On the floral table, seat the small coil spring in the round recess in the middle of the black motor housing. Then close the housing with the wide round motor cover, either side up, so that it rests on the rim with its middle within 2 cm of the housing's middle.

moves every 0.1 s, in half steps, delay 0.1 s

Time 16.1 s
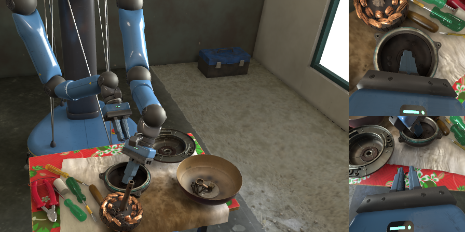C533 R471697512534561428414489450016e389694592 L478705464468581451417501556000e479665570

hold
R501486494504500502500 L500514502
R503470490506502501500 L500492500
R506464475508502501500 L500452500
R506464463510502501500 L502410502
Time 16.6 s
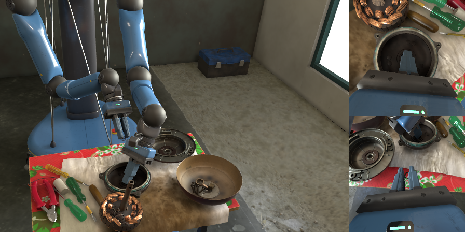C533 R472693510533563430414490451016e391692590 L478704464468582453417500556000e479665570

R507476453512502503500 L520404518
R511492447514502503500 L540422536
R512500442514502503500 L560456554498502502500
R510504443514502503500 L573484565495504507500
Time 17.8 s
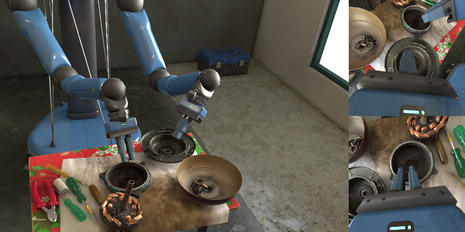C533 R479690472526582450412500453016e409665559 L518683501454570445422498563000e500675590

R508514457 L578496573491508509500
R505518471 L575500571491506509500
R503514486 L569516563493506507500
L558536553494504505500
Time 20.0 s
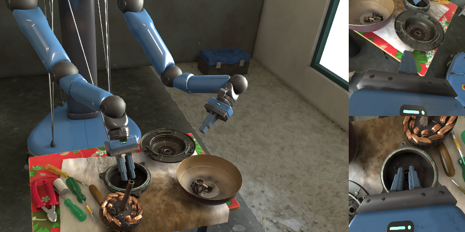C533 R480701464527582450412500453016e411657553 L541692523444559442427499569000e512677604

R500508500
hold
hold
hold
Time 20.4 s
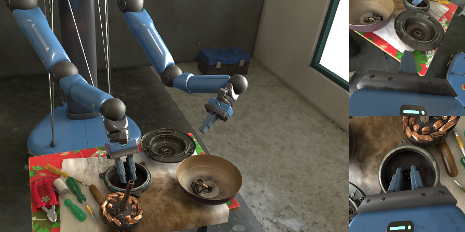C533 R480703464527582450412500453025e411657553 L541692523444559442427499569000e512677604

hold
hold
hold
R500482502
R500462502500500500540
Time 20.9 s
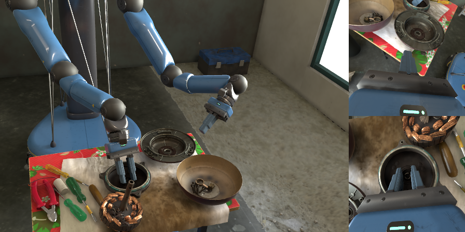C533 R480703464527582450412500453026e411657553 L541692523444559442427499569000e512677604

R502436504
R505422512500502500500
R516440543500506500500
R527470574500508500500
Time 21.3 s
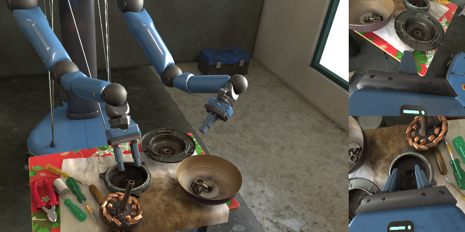C533 R481688466526582449411500454050e412656553 L541692523444559442427499569000e512677604

R533490589500510500500
R535496593500512500500
R535502591500512500500
R532502583500508500500
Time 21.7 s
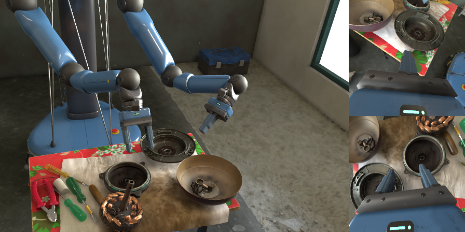C533 R488686486523582447408500461065e415663563 L541692523444559442428499569000e512677604

R522508562502506500500
R514512537
R506510516
R502502504
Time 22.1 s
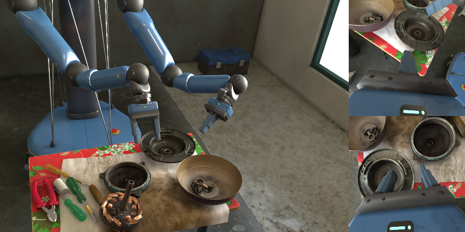C533 R493688498521582447406501465065e418666571 L541692523444559442428499569000e512677604

hold
hold
R500512500
R502524498498502502500
R502530498
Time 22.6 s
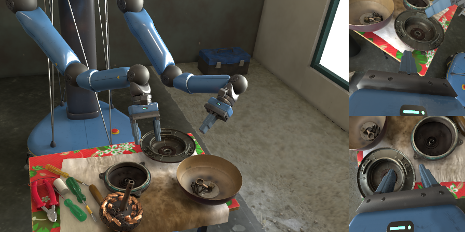C533 R493690498520582447406500465065e418667571 L541692523444559442427499569000e512677604

R502530500
R500528500
R500520500
R498510500
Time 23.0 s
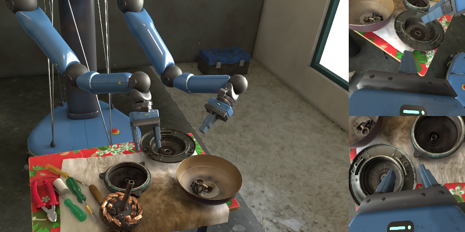C533 R493696498520582446406500465065e417667572 L541692523444559442427499569000e512677604

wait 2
R500500502500500500460
R500500502500500500460
R500500500500500500460
hold
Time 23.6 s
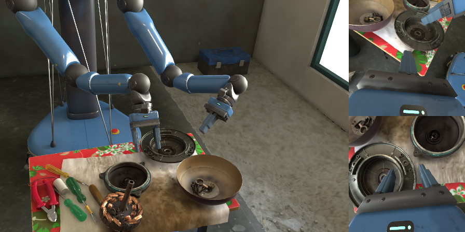C533 R493697498519582446406500465065e417668572 L541692523444559442427499569000e512677604

R500498500500500500460
R500498500500500500461
hold
hold
hold
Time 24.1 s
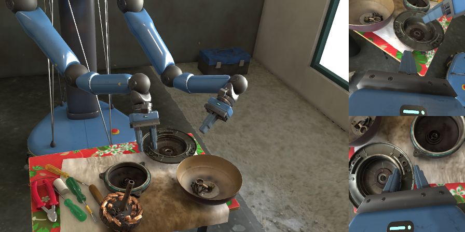C533 R493697498519582446406499465039e417668572 L541692523444559442427499569000e512677604

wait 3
R500488500
R500476500
R502466500
R500464502
R500462502
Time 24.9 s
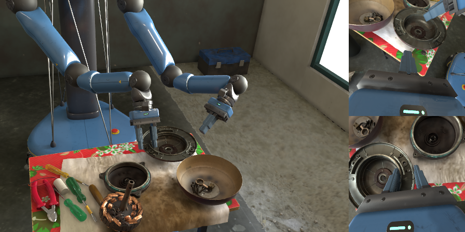C533 R493694497518582446406498465039e418667572 L541692523444559442427499569000e512677604

R500468502
R500480502
hold
hold
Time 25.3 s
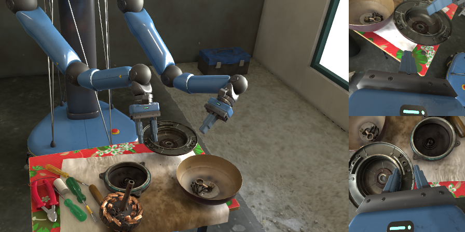C533 R493688498518582446406498466039e419665571 L541692523444559442427499569000e512677604

R502496502501500494500
hold
hold
hold
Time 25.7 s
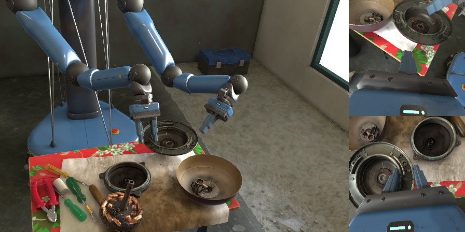C533 R493688498519582446406499466039e419666571 L541692523444559442427499569000e512677604

hold
R500494502
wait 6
L498500498
R500494504 L489508489
R500492502 L476520478
R500492502 L460536462498500500500
R500490502 L449548449496500500500
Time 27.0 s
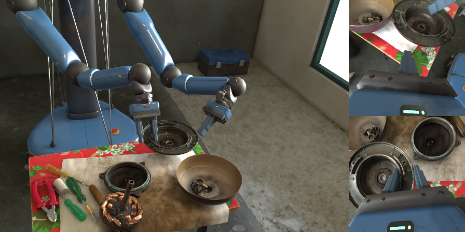C533 R493688498519582446406499466039e419665571 L539694521444558442428499569000e510677603

L451546453
R500492502 L462536462
L478530478
L491528495
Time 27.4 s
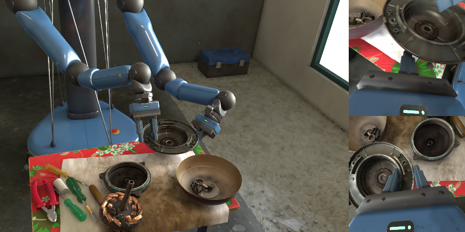C533 R493687498519582446406499466039e419665571 L529704510443557441428499569000e505679600

L498532502
R500496500 L498542502
R496496496 L498544502
R491494493
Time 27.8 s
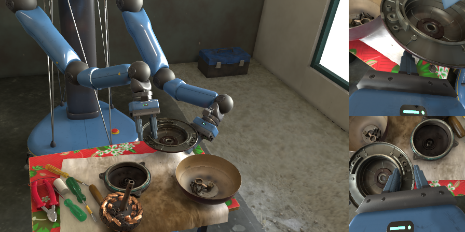C533 R493686498519582446406500466039e419665571 L528705509443555439428502569000e505679600

R487492491
R483486492
R481484490
R481482488 L500544504
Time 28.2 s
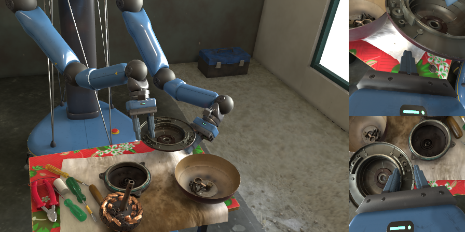C533 R490685498520582447406500465039e417667571 L528705509442554439428502569000e505679600

R477480486500502498500
R474476484
R470474483
R470472483
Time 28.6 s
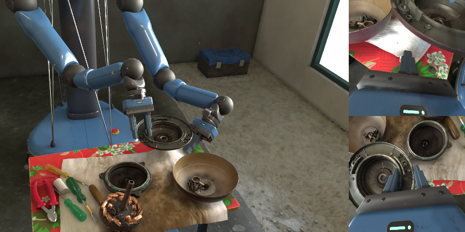C533 R488684498521583448407501463039e416668570 L527705509441553439429501570000e504679600

R479478488 L509544509
hold
hold
hold
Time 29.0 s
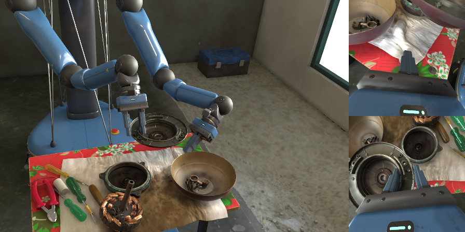C533 R483680496520582446406500465039e414668569 L527705509442554439428502569000e504679600

hold
hold
R510502497
R512504495
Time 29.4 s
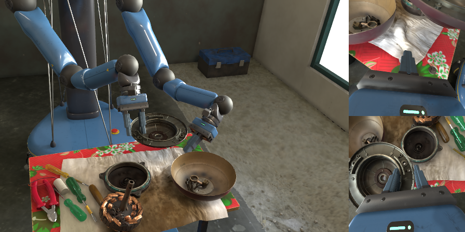C533 R483680496520582446406500465039e415668570 L527705509442554439428502569000e504680600

R509506493
L503544506
hold
hold
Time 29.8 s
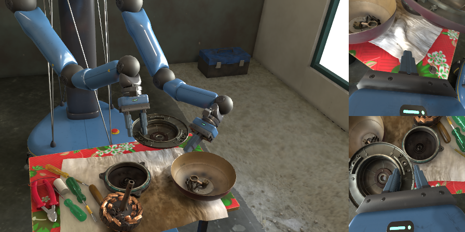C533 R484680496520582446406500465039e415668569 L527705509442554439428502569000e504679600

R506504497
hold
R499502486 L505532508
R487502471 L505518508
R475502452 L512492515
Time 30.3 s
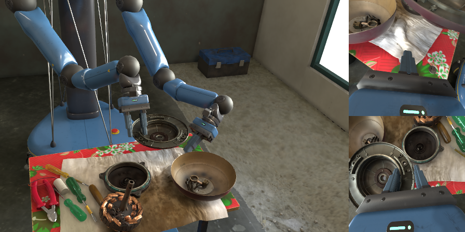C533 R484680495520582446406500465039e415668569 L528705509442554439428501569000e505680600

R464500437 L521462524506500495540
R457498432 L531436533502500496540
R455500432 L538430542502500498540
R455502432 L541438544502500500540
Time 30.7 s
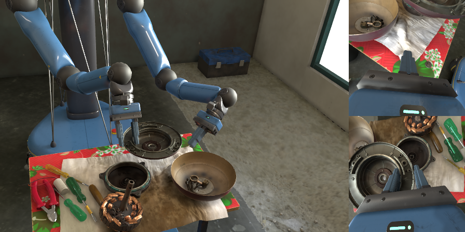C533 R477682482520582447406500465039e412666562 L532698514444557440427500569000e507679601

R455504432 L540446542500500500540
R455506432 L531458533500500500537
R457508434 L520470522
R465520447 L509484511
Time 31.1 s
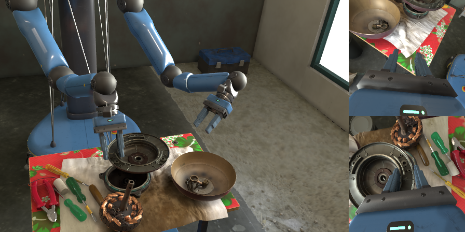C533 R467683466520582447406500465039e407663555 L540686522444558440427500569052e512676603

R476536464
R488536483
R498526496500500498500
R500516502
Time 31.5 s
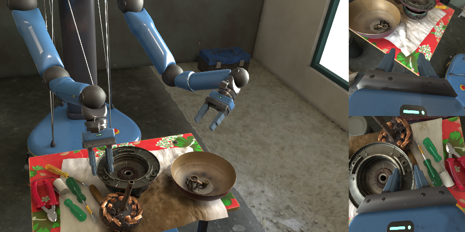C533 R461691457520582446406500465039e403662551 L542685524444558441427500569060e513676603

R500512504
R500510502
hold
hold
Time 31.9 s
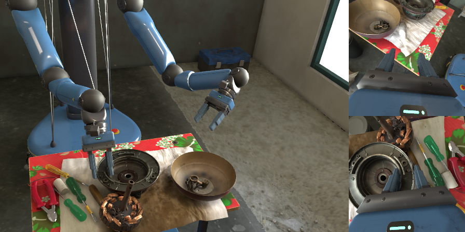C533 R461693457521581446406501465039e402663551 L542684524444558441427500569060e513675603

R498506502
R500498500500500498500
hold
hold
hold
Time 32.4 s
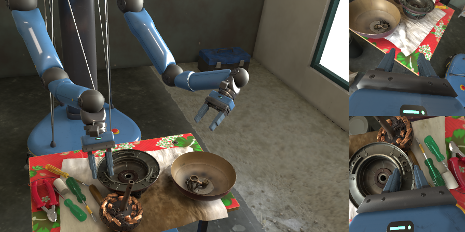C533 R461693457522581446407501464039e402663552 L542685524444558441427500569060e513676603

R500496502500500498500
hold
R500496500
hold
hold
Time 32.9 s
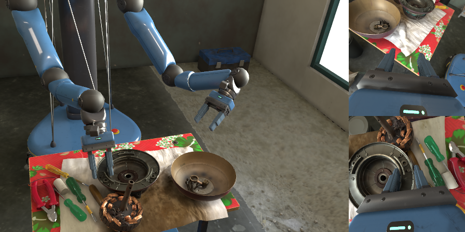C533 R461693457522581446407501464039e402663552 L542685524444558441427500569060e513676603

R500498500500500500517
hold
R500500502
hold
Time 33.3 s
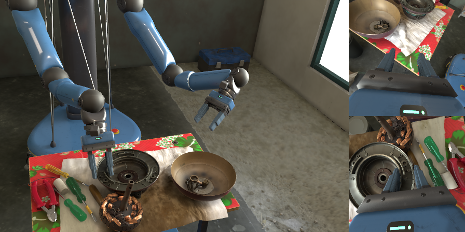C533 R461693457522581445407501464046e402663552 L542684524444558441427500569060e513676603

hold
hold
R498496500502502502500
R500484500502504504500
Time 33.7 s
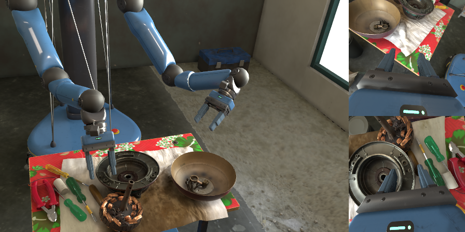C533 R461693457522581446407501464056e402663552 L542685524444558441427500569060e513676603

R499466510500502504524
R491446527
R483438546
R478446562
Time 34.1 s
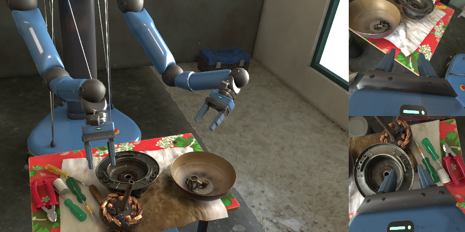C533 R460684461519582446406499466056e403663552 L542685524444558441427500569060e513676603

R478460562
R483472546
R489484527
R497492512
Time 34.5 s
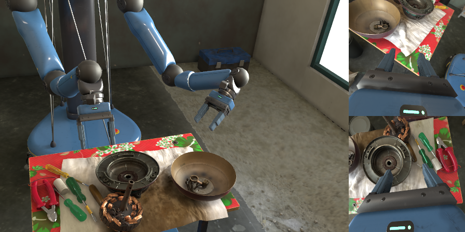C533 R456676472519582446406499466080e402669557 L542684524444558441427500569060e513676603

hold
R500500500
hold
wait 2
R496498502
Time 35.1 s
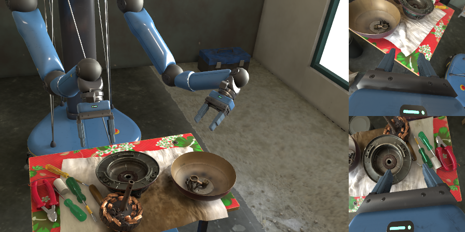C533 R455675473519582446406499466080e402670558 L542685524444558441427500569060e513676603

R494496503
R494496503
R496498500
hold
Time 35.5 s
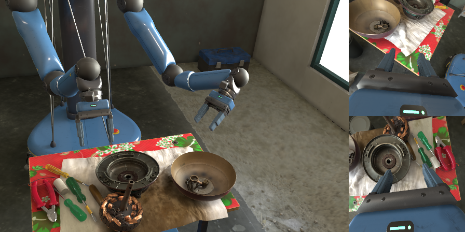C533 R454675474519582446406499466080e401670558 L542685524444558441427500569060e513676603

hold
hold
hold
hold
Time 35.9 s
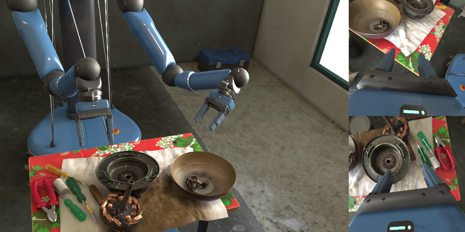C533 R454675473519582446406499466080e401670558 L542685524444558441427500569060e513676603

hold
hold
hold
hold
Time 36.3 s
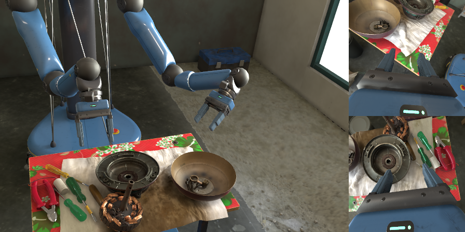C533 R454675473519582446406499466080e401670558 L542685524444558441427500569060e513676603

done
